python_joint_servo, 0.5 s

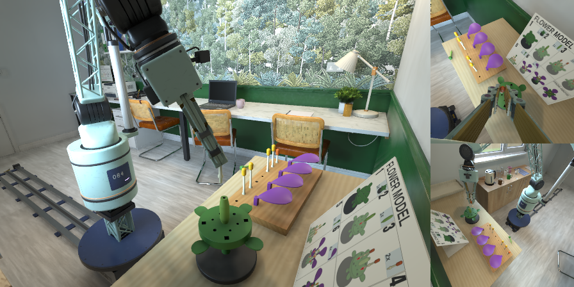R joints 20 31 92 29 51 -85, 869 -165 281, 27 31 -91, 74 -67 -1, 14. Torso joints 31. Camera 1133 -546 493, -53 76 -37, 83 56 -4
arm.servo_j([0.345, 0.549, 1.603, 0.510, 0.896, -1.483])
arm.gripper.move(0.014)
torso.move(0.031)

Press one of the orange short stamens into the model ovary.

arm.servo_j([0.417, 0.669, 1.503, 0.530, 0.955, -1.681])
arm.gripper.move(0.000)
